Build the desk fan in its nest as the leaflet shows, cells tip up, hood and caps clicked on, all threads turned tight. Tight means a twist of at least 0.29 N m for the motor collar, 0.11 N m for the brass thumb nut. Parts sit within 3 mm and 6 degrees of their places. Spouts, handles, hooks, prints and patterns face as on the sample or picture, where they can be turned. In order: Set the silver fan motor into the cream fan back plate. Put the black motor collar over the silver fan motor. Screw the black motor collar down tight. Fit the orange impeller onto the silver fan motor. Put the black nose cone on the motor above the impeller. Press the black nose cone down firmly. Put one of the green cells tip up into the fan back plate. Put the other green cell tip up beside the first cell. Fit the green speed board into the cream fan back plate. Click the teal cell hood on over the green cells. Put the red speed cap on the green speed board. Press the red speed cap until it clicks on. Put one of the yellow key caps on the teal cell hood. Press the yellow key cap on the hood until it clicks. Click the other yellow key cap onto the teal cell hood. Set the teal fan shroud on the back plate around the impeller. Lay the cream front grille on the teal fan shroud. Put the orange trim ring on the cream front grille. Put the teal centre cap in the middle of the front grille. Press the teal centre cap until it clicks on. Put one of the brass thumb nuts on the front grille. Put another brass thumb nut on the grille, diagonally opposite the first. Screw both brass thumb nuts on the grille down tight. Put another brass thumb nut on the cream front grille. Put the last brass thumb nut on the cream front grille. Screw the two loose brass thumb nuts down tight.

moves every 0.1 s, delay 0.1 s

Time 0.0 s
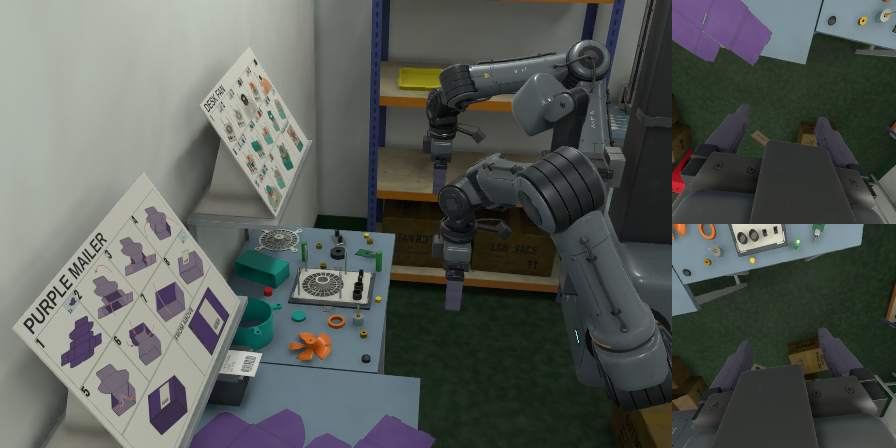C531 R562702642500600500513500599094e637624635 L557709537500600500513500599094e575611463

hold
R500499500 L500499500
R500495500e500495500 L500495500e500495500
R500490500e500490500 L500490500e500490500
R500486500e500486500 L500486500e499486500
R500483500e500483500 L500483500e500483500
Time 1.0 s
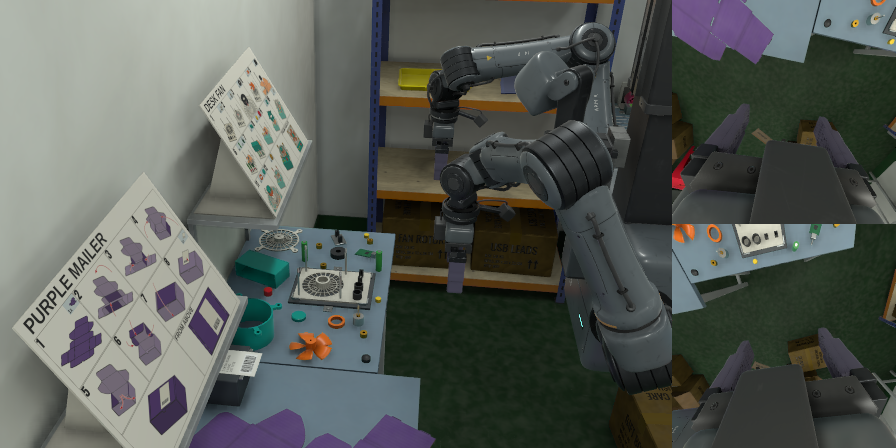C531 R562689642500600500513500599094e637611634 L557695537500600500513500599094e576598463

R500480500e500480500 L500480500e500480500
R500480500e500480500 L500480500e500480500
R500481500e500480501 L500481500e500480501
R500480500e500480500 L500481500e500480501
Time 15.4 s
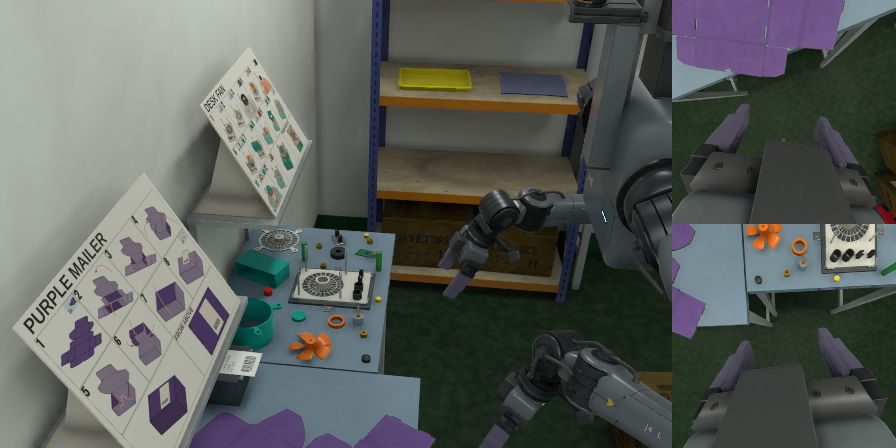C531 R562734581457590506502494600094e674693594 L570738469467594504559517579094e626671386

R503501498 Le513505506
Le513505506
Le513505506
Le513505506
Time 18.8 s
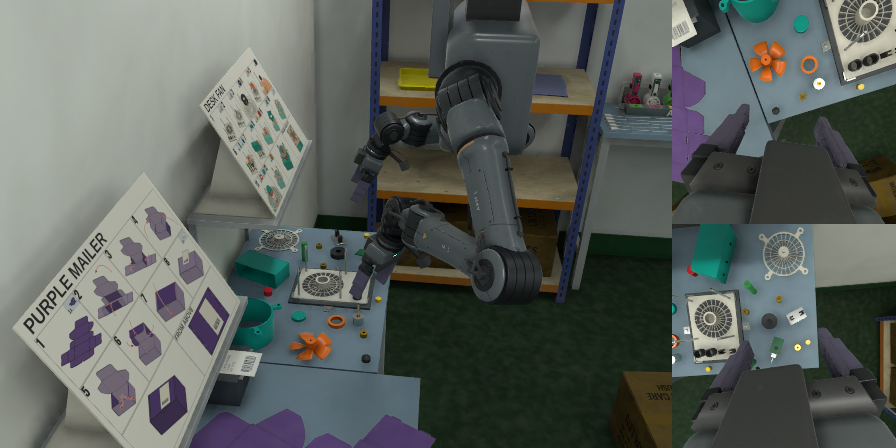C531 R511734693459591506503495600094e622693706 L516738582467594505559517579094e572671498

hold
hold
hold
hold
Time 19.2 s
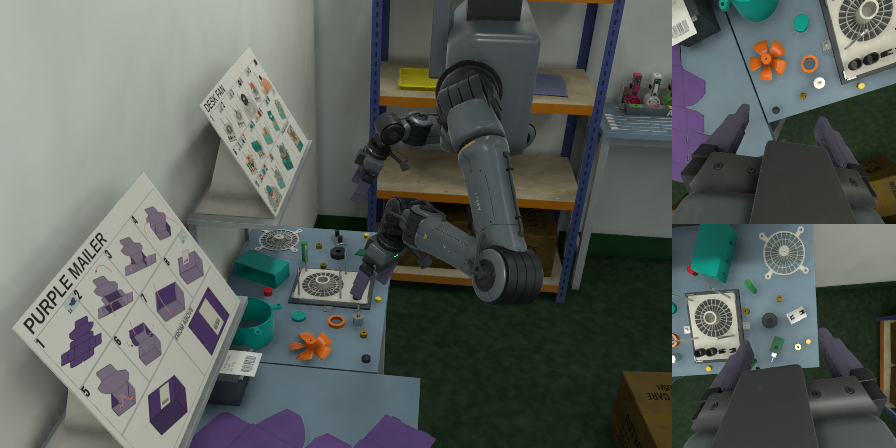C531 R511734693459591506503495600094e622693706 L516738582467594505559517579094e572671498

hold
L499502504500500499493
L498507508
L497517514501499498500
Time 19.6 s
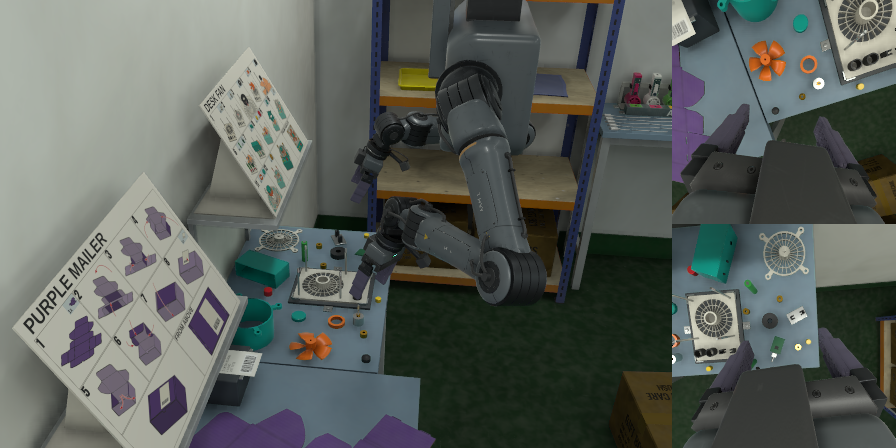C531 R511734693459591506503495600094e622693706 L517740584468595505560516579088e574674500

L492525518501499497493
L495534525502499495500
L496537528503499495493
L496534528504498494500
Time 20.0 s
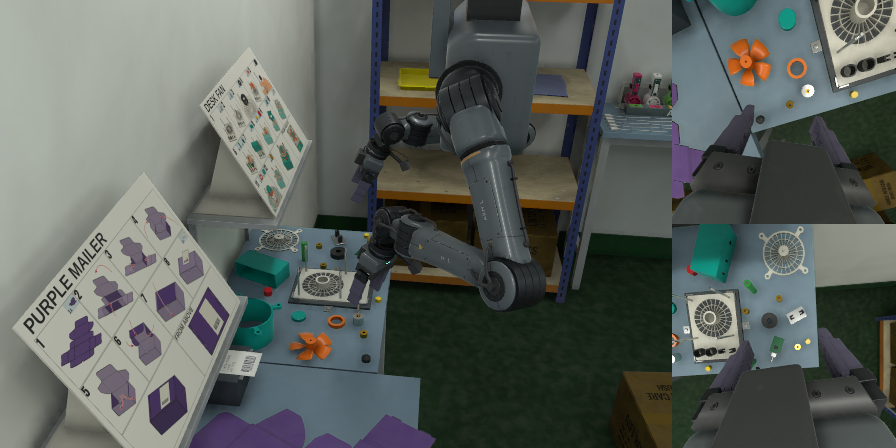C531 R511734693459591506503495600094e622693707 L514754594474596507559510580074e579688516

L497531526504498493493
L498532523503498494500
L494531517502499496493
L494524508501499498500
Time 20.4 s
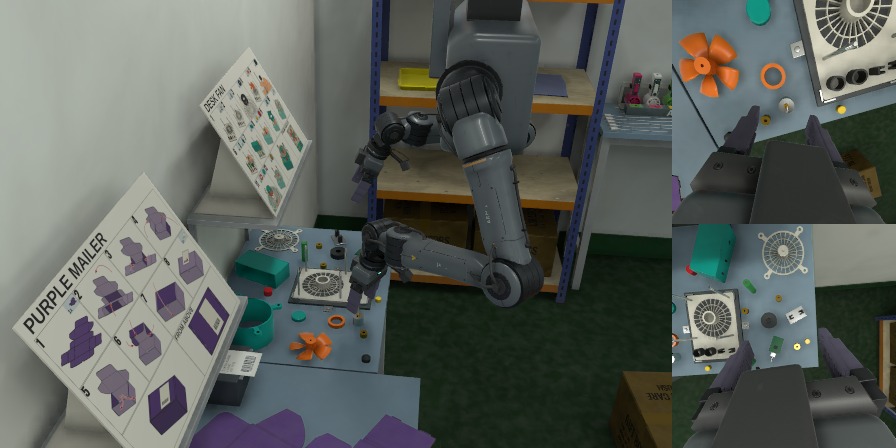C531 R511734693459591506504495600094e622693707 L511769604482598511557501582060e583697534

L498516504501499499493
L501511501
L500507500500500500493
hold
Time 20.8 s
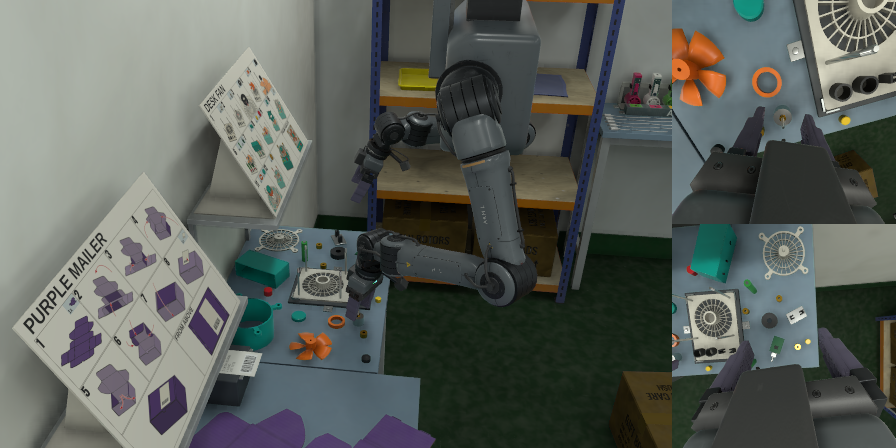C531 R511734693459591506503495600094e622693706 L511774605483598512557500582046e582698535

L500501500500500500493
hold
L500500500
hold
L500502500
